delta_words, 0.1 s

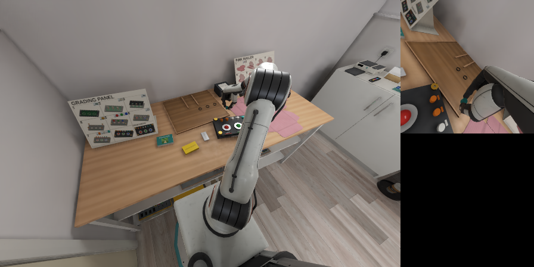R 193 624 752, -1 100 0, -73 -1 68, 4, tips 22 48 176, 23 83 178, 9 63 91, -14 60 82, -31 59 74. Base. Camera 732, 0 78 63, 100 0 0

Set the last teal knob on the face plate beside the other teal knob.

R right 54 down 1 near 13 tipaway 0 close 3t501505498i501495498m500500500r499500500l501500501 B500500500
